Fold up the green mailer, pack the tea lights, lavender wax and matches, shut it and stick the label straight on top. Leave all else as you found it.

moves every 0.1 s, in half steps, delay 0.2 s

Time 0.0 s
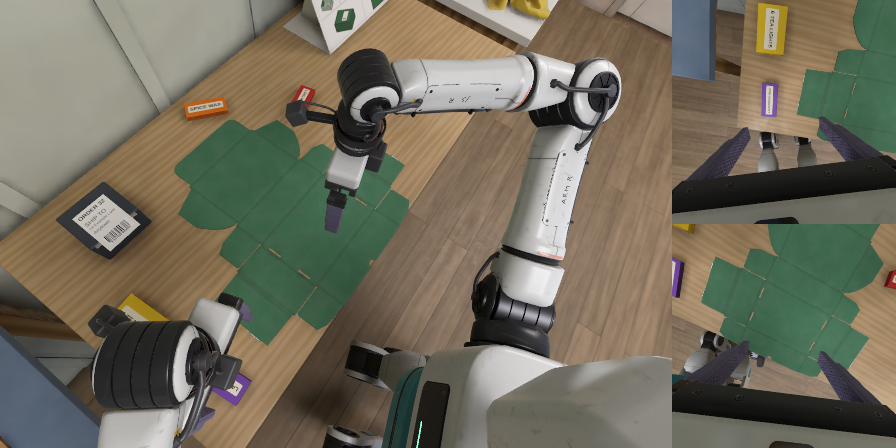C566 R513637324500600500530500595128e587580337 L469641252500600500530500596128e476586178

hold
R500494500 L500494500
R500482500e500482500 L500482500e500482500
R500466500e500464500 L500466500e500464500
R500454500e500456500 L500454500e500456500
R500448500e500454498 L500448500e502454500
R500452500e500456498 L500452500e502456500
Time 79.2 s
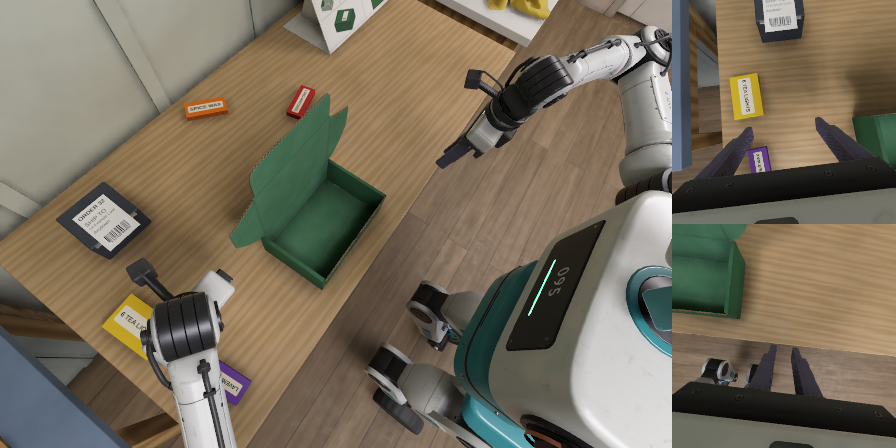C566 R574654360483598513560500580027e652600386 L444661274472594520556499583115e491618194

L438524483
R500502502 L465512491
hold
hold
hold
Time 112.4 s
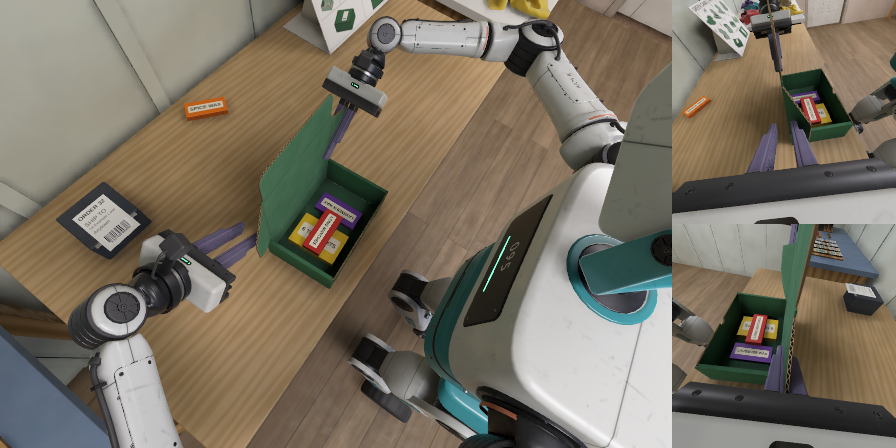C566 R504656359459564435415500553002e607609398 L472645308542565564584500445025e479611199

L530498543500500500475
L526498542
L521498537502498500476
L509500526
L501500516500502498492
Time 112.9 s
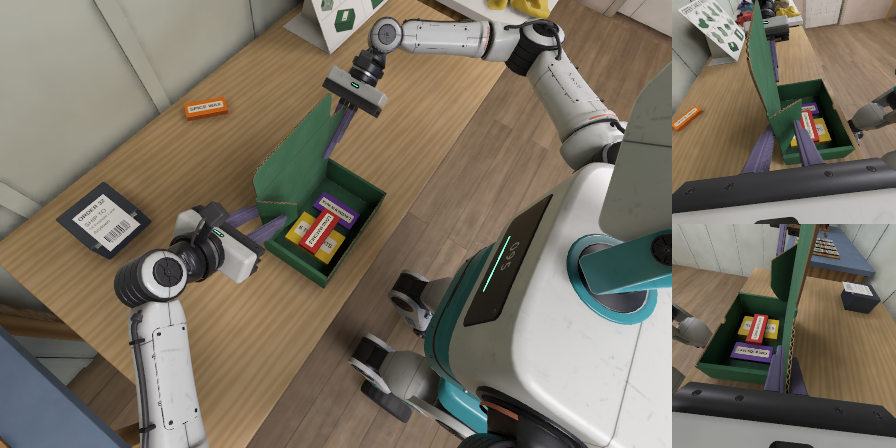C566 R504656359458564436417500555002e607608398 L482645320542565564583500445026e477611206

L492500509500500500492
R496500497500502500523 L497500505500500500500
hold
L499500504500500500497
hold
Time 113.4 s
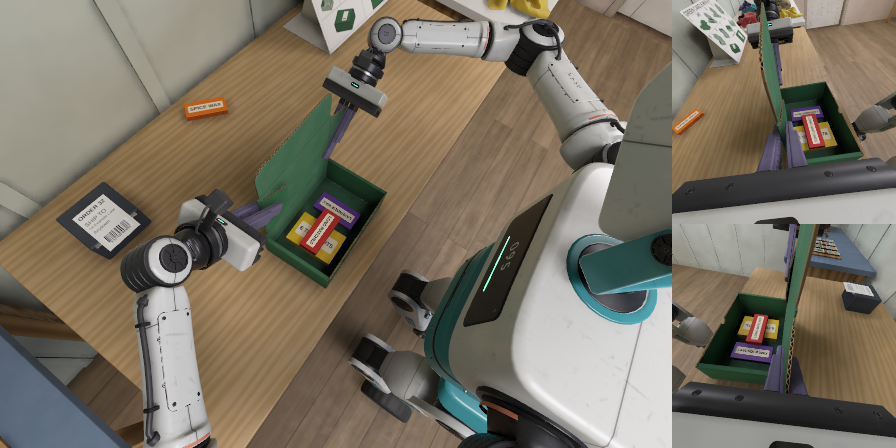C566 R504656359458564436416500555002e607608398 L481645322542565564583500445008e477612209

hold
hold
R502498502
R509486514
R518470530
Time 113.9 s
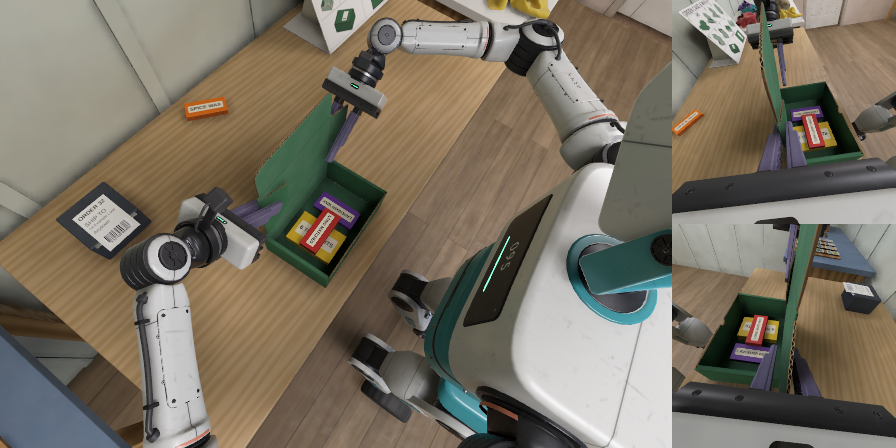C566 R504656359458564436417500555025e607608398 L481645323542565563583500444008e476612209

R532450551
R542436566
R547428573e530474502
R545430572e520472502
R527442571e498478500
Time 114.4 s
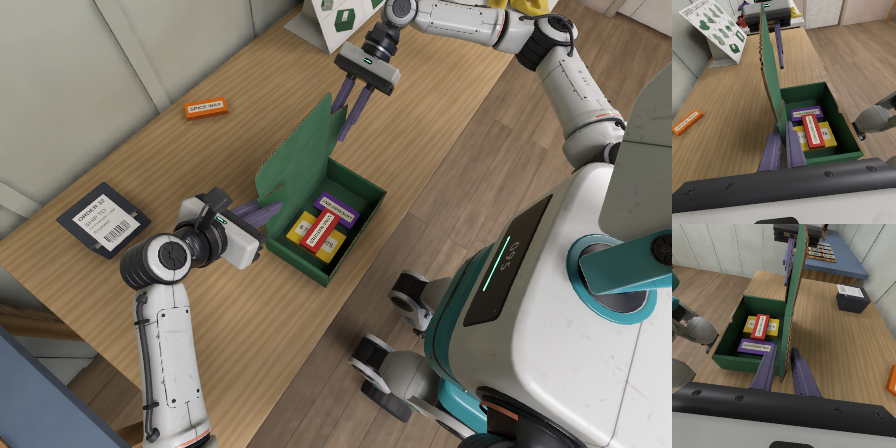C566 R510646369458564436417500555025e613605399 L481645323542565563583500444008e476612209

R503462564e474486497
R472494537e454494495
R451526509
R454548476
R468552457
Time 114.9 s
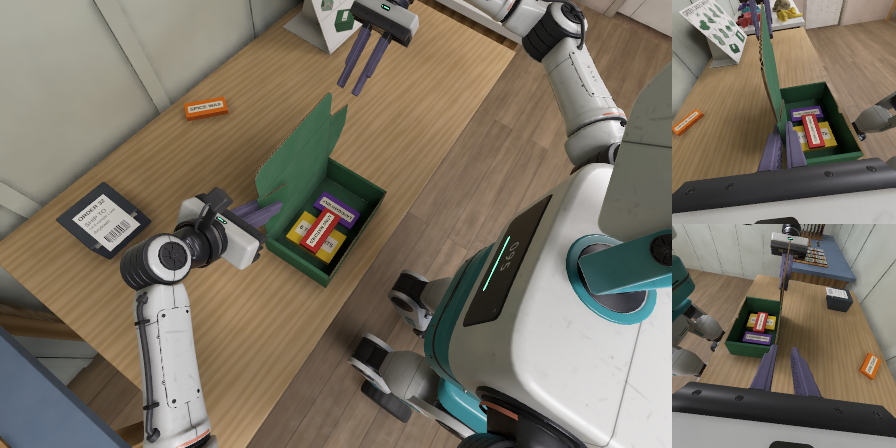C566 R514633386458564436417500555025e611601398 L481645323542565563583500445008e476612209

R480540459
R490526469500500500515
R511514476
R531506480500500500533
R529502475e540496506
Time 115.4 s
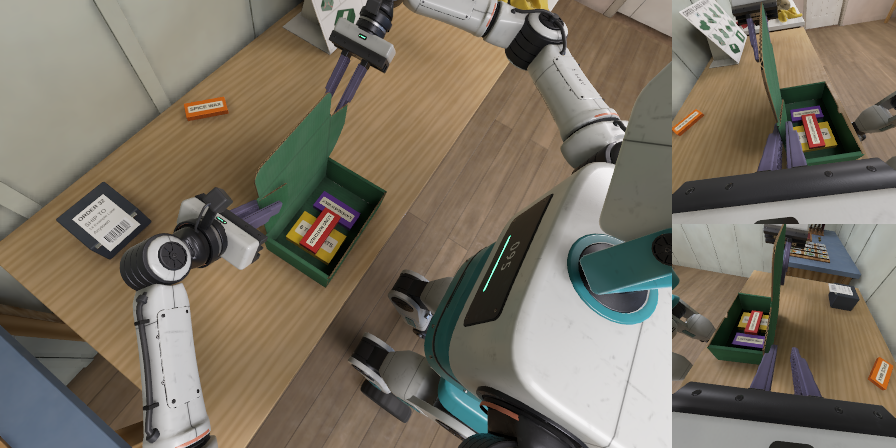C566 R506644378458564436416500555025e606605398 L481645323542565564583500445008e476611209

R520502469500500500537e528494504
R510502459e518498502
R502502449e506498501
R493502445
R485502444500498500493
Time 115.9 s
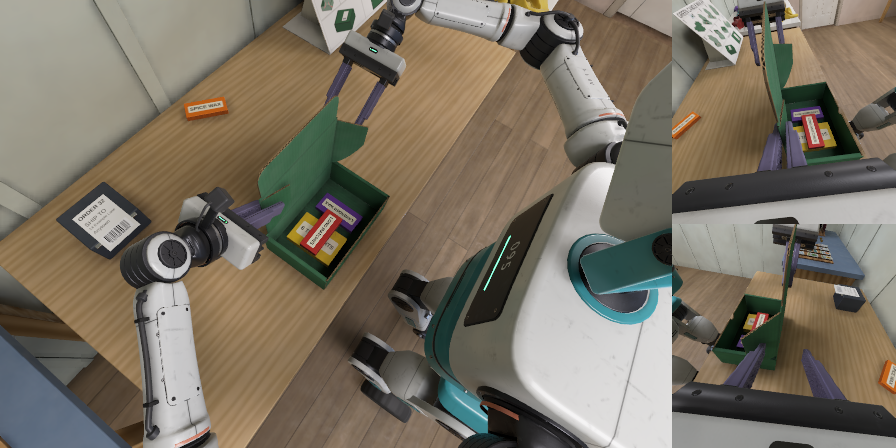C566 R511645370457564437417500556067e614605399 L482645323544565562582500442008e476612210

R478500449
R472498458500500500467
R473498462
R478498469500500500472
R481498482
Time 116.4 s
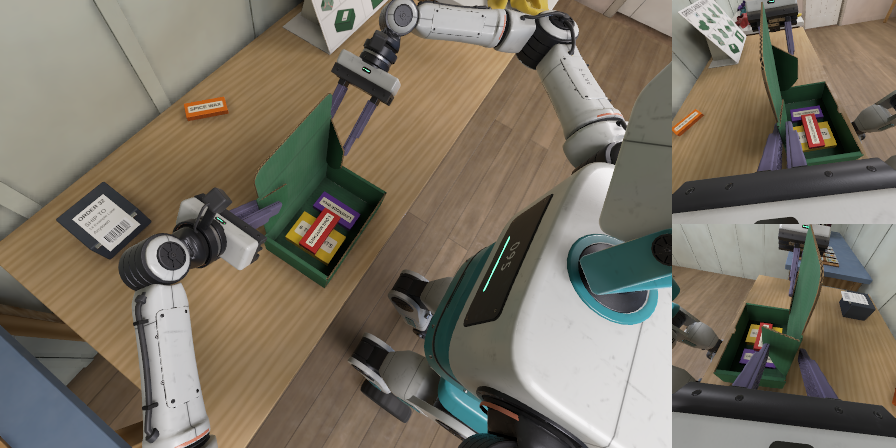C566 R507645357458565436416500555043e610605398 L481645323542565563583500444008e476611209

R486500491498498500491
R490500500e490496500
R494500499e495496497
R494500499e498500500
hold
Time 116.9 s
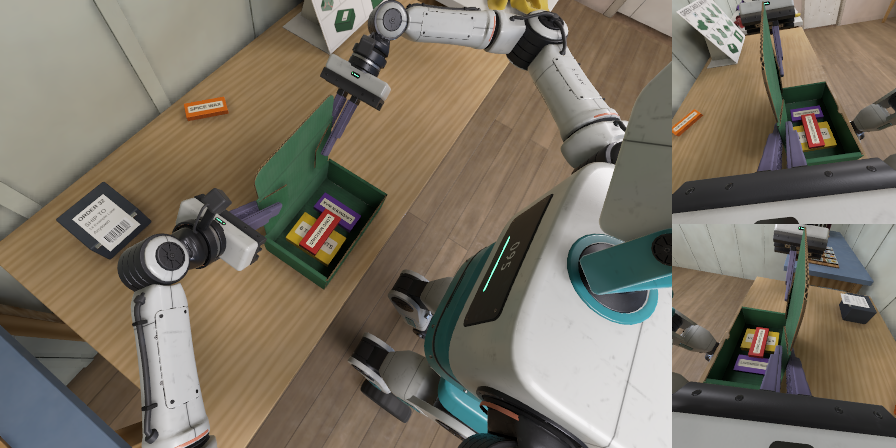C566 R502645354459565436416500555008e605604398 L481645322543565563583500444008e476611209

hold
hold
L501500504502498500518
hold
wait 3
L500500502500498500500
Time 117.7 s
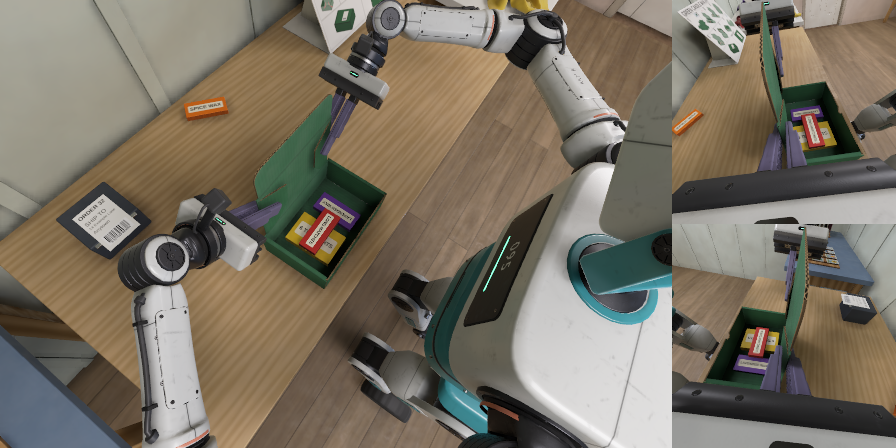C566 R502645354459565436416500554008e605604398 L481645322543565563583500444008e476611209

L497496495
L492488488
L482474476
L471460463
L464452454
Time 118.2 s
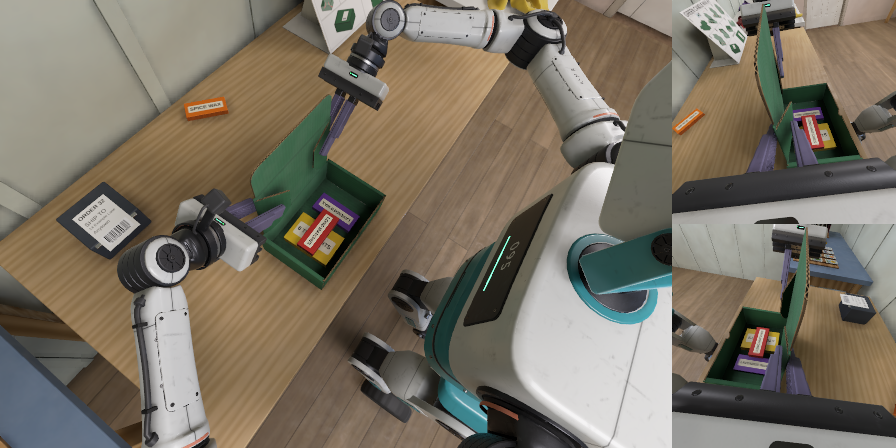C566 R501645354458565436416500555008e605604398 L481644322542565564583500445026e477611208

L465450452e506476473
L472458458
L480470469
L480474490498500500475
L473470515496500501500
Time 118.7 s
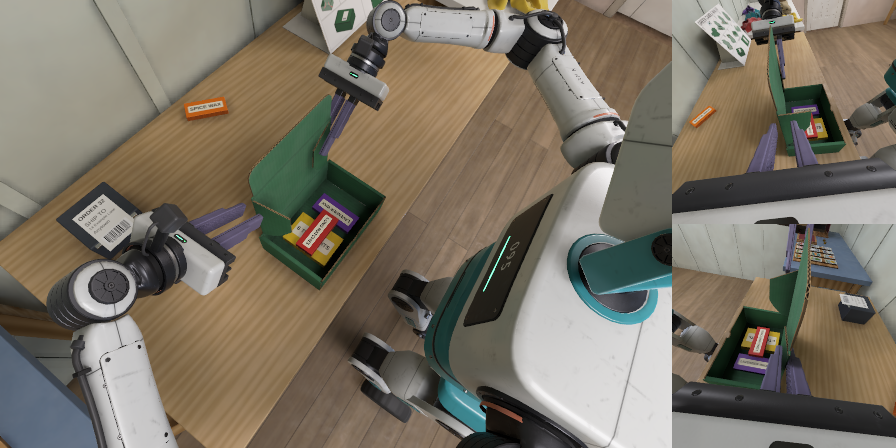C566 R502645354458565436417500555008e605604398 L472631309542564564584500445026e478606202

L473462542495500503500
L479454565493500505500
L502454582493500505500
L538460595495500505500e503462578
L560468596e504466570
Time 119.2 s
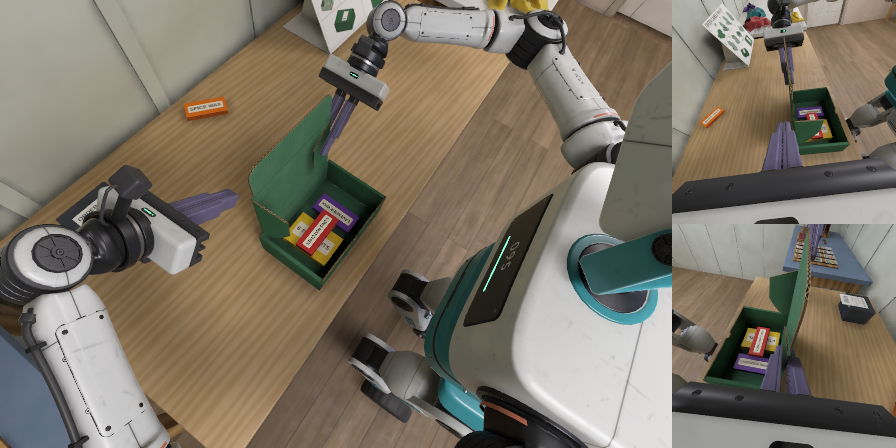C566 R502645354458565436417500555008e605604398 L466622317541567561583499445000e476600215

L567472591498498502500e509472565
L567480571498498502500e509480549
L565488542e505492517
L565494513e500496490
L563500490e497498475
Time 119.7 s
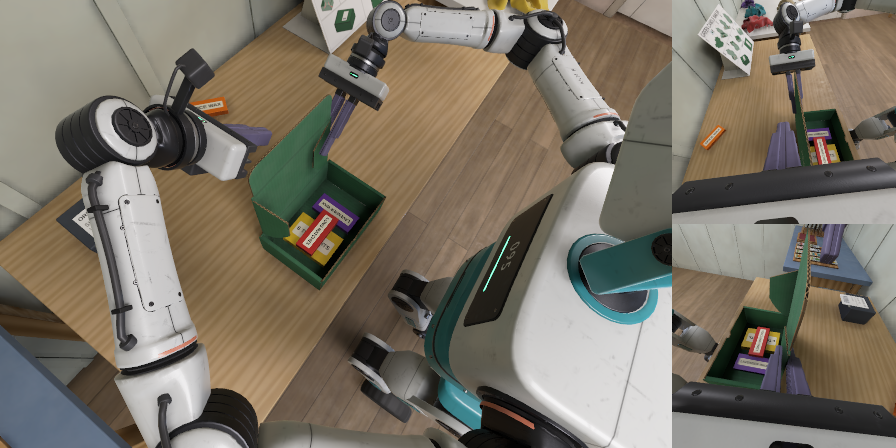C566 R502645354458565436416500555008e605604398 L481614340539571558583499445000e477592234

L558506477
L557514471
L555528470
L551542471
L541554478
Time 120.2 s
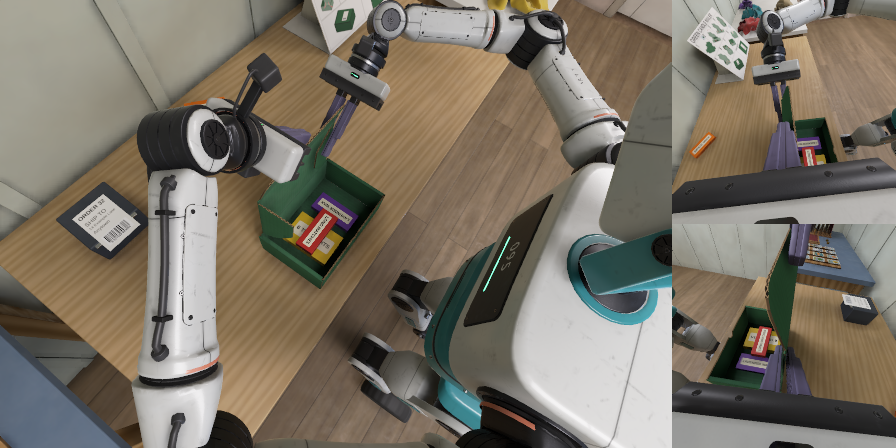C566 R503645353459565436415500553009e605604398 L496614338537571560584501446000e476592227

L531562486e497526477
L520560492498504498500e498520487
L511550496500504500500
L505536497
hold
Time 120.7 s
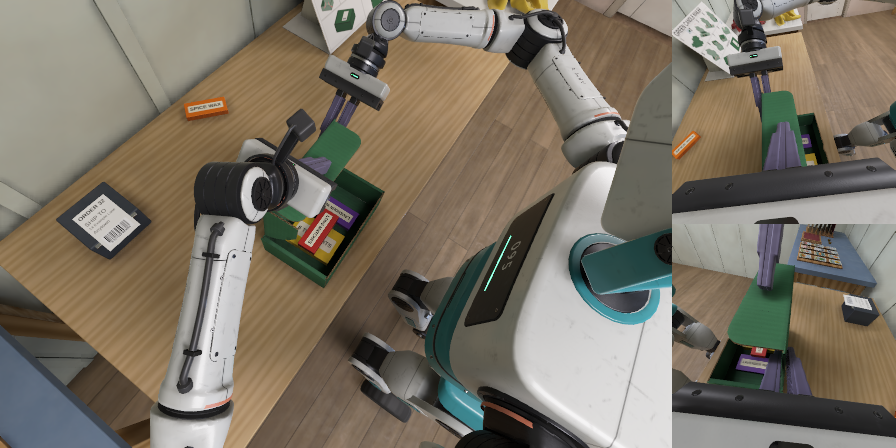C566 R502645353459565436415499553009e605604398 L504626333538570560584501446000e475597220

L500512498
R496498499498504500500
hold
hold
L496498499
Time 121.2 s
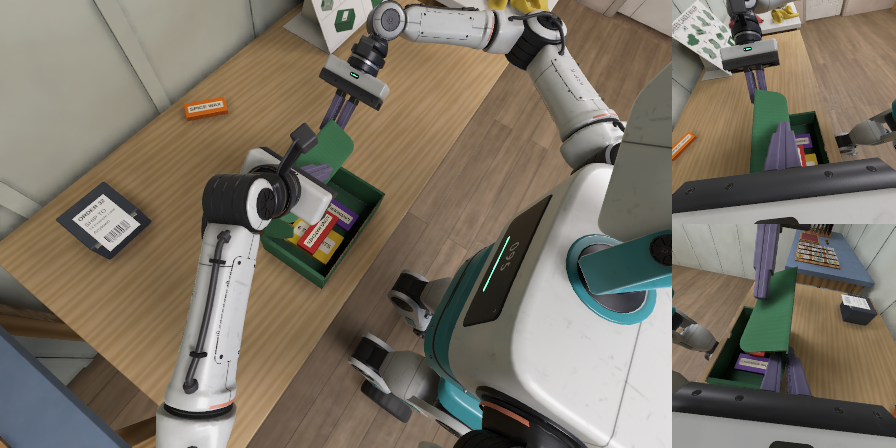C566 R502645354459565436416499554008e605605398 L505630333538570561584502445000e475599219

L493484503
L489466506
R500500500 L484452509498500500500
L484456507498500500500
R502500498500500500517 L489470504
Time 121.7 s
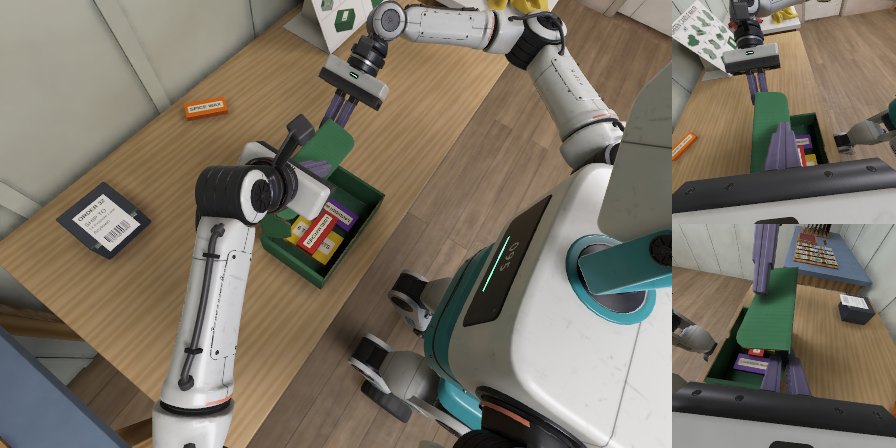C566 R501645354458564436416500555008e605605398 L504626334539570560583501445000e475598221

L495486503
R500500500 L498496502
hold
hold
hold
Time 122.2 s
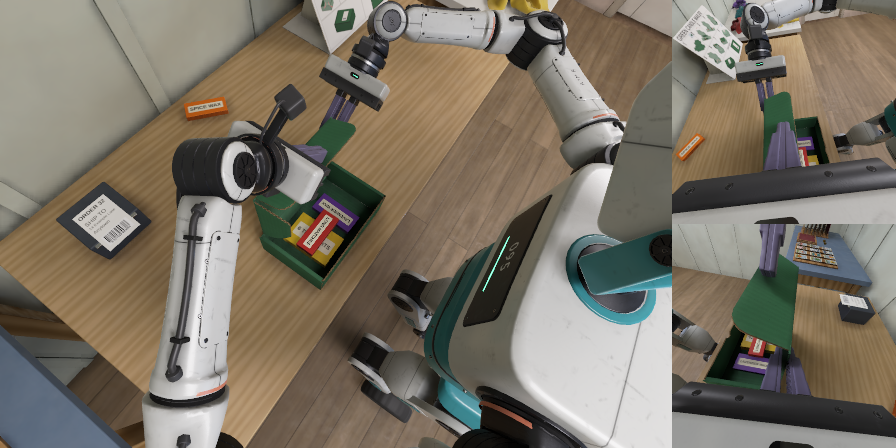C566 R502645354458564436417500555008e605605398 L502619335539571559583500445000e476595224

R500498502
R505488513
R514472529
R523456548e524480503
R527446558500502500505e522474502 Le500496502
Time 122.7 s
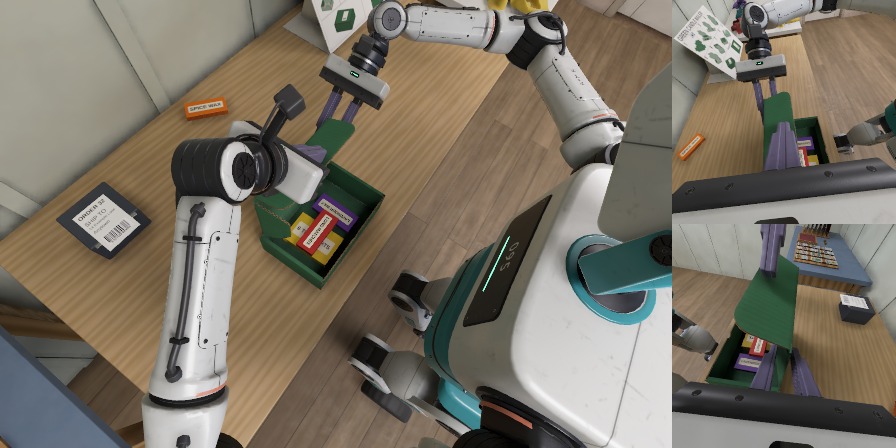C566 R502644355458564436416500555025e606604398 L502619335539571559583500445000e476595224

R518446563
R499456557
R458476534500500498500
R425494507503500496500
R421502458e427486477
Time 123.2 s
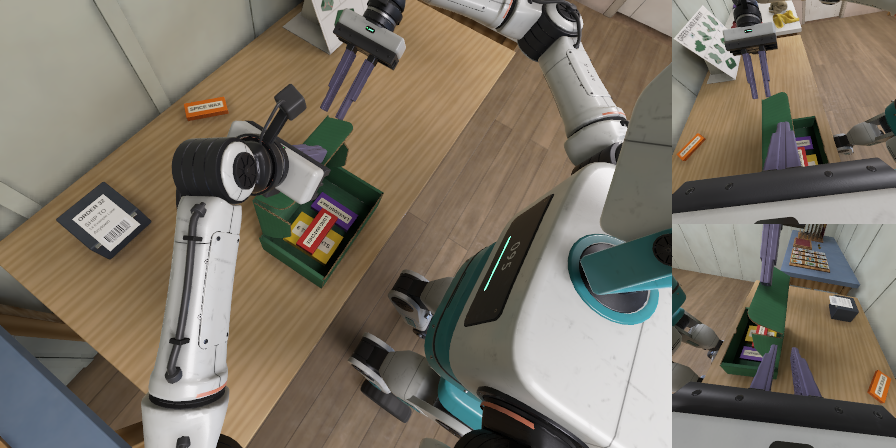C566 R507631370457564436417500556025e608599398 L502618335539571559583501445000e476594223

R432498415
R439496396
R442496394
R454498415e461490480
R469500441498502500517e475488485 L502500498
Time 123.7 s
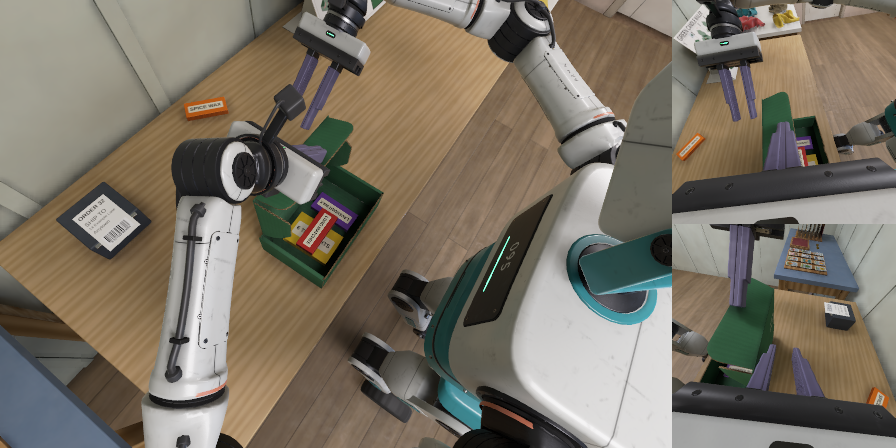C566 R488629356459566437417501555030e590597392 L502619335539571559583500445000e476594224

R491502464496504499500e495496497 L509504494
R509508475495506497500 L518510489
R519514475491510494500 L533518480
R524524470486514489529 L544526472
R522532472481520482500 L549532467e500510467
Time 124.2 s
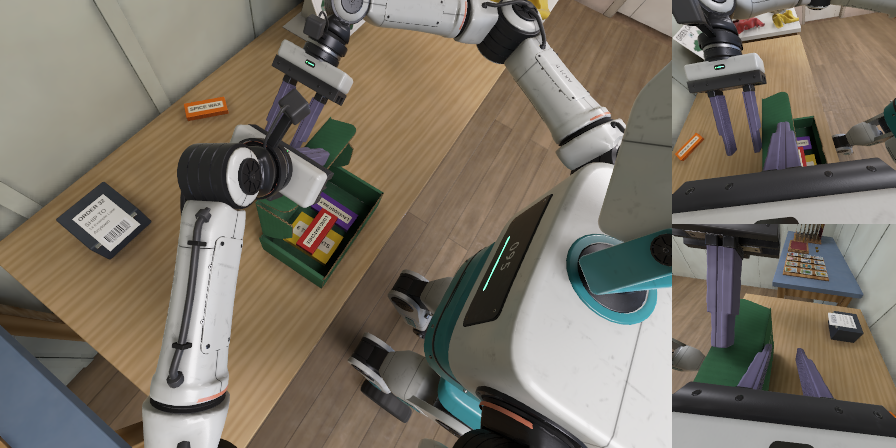C566 R482630341458565437418503558047e585595390 L504619334539571559583501445000e476595222

R517540477477526475535 L549534467e501508464
R514546482473528472500 L547538469e502508470
R513550484473528472519 L542540472e501514474
R510548490477526473500 L538540475498502498500e502514482
R511550488478524475500 L533538478e502508482
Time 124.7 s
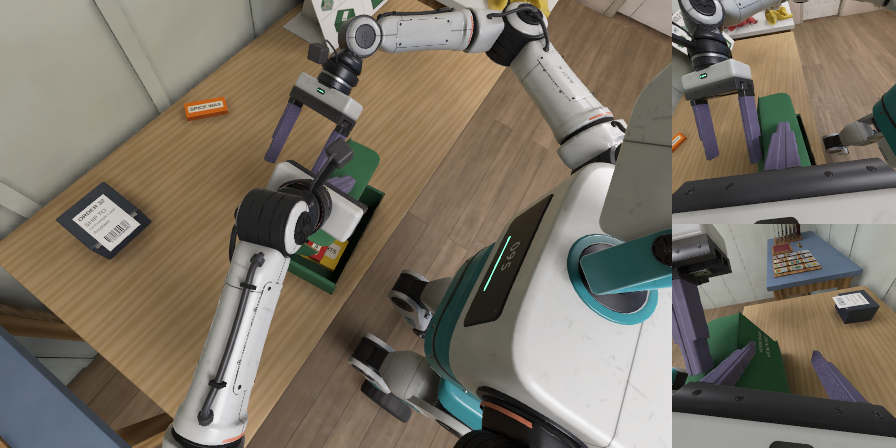C566 R487639334456561434435529570103e590600393 L516628325538571560584501445000e476597213

R509550486480522478500 L529540479e502510488
R507548483482520480500 L524538480
R505538485485514483500 L517530485
R502524490490510490500 L510520490
R501512496495504495500 L505512495
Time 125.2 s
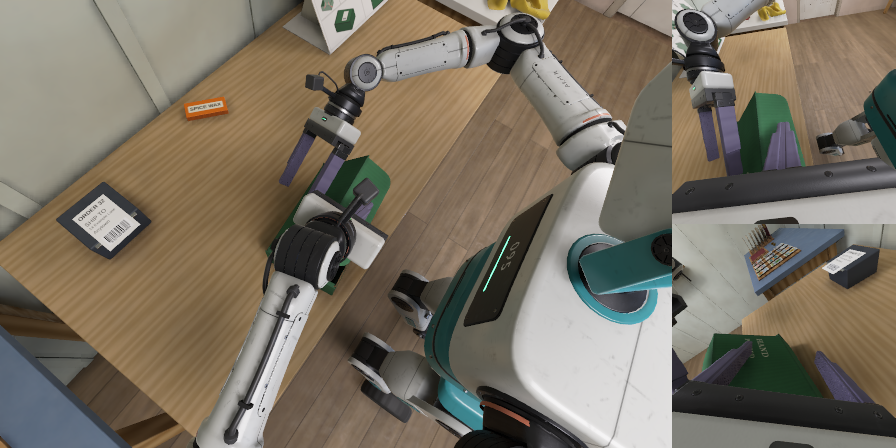C566 R490653330454557432461556573116e593605394 L525638319540570559583500444000e476601208

hold
hold
hold
R503502495502498500500 L503506496500498502500
R507504487500496500500 L509514496500494502500
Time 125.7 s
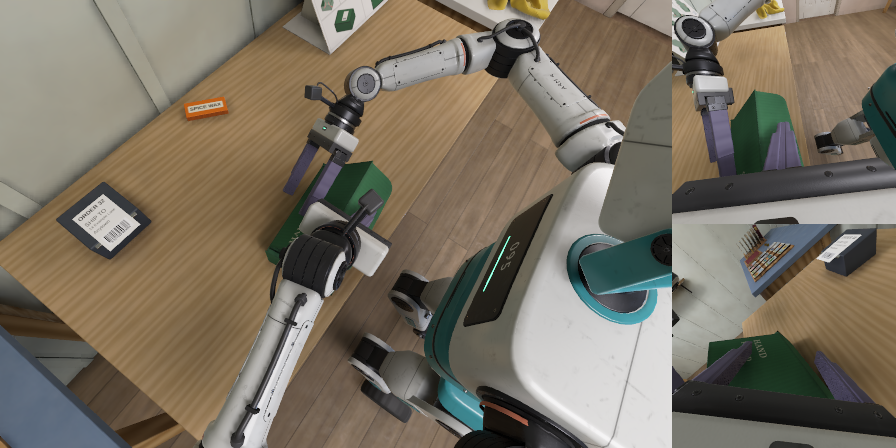C566 R490656329454556431467562571116e593607394 L527641318540570559583500444000e476602207

R512504480500492500500 L514522493502492502500
R517506477500490500500 L518526491501490504500
R517506479500490500500e498496500 L518530491501490504500
R516508483500490500500e496498499 L511532496503492505500e498508498
R509510487 L498536500503496505500e500510498
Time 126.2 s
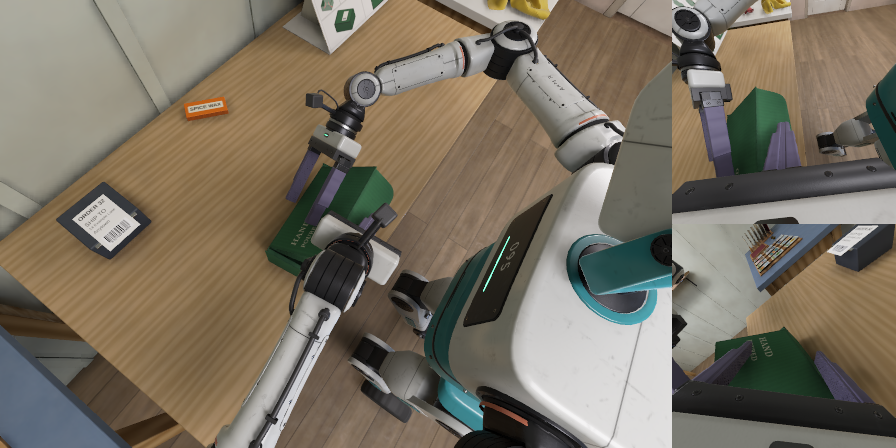C566 R493657324459556428463562569116e592608394 L530646316533571562587503450000e477602206

R506514491 L489540506503498507500e498512502
R505520497 L482544509503498507500
R505524497 L480538510503500507500
R505530497 L487532505
R507536497 L498526502
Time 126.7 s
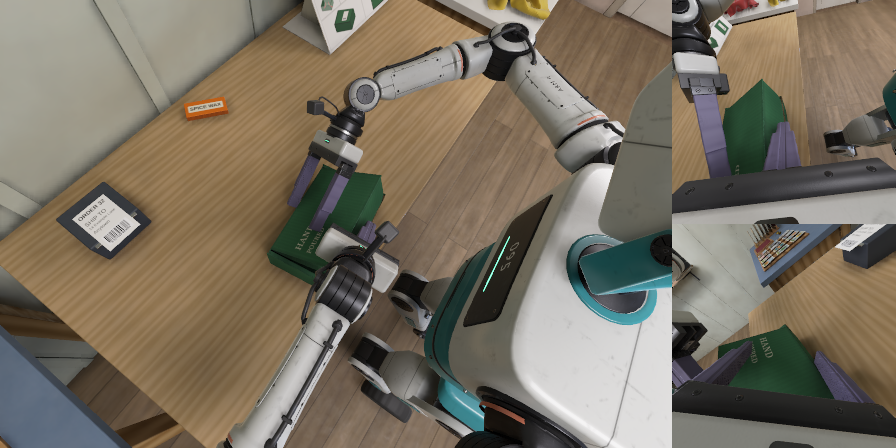C566 R494660323460556427460561569116e592609394 L529656317528570565588509453000e477606206

R509538496500496498500 L505518497
R511536494502494502500 L510508492
L509494484
R509516496500498500500 L503480474
R507510497504492509500 L488464459
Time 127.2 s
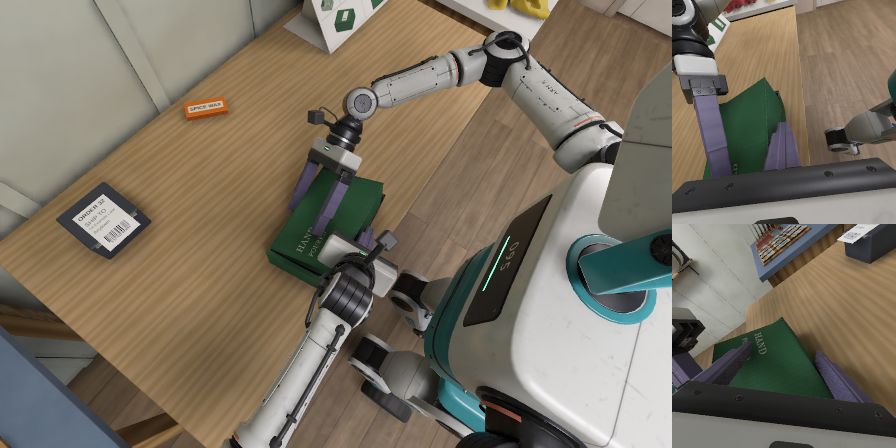C566 R495666323461556427456558568116e592612393 L530661316527570566588510453000e477609205

R513514498511484518500 L470448447
R516516501515478527500e512512502 L449434439500500500500
R516520503518476532500 L439428439
R514520503515480526500 L447438450
R510516502511488516500 L462454466
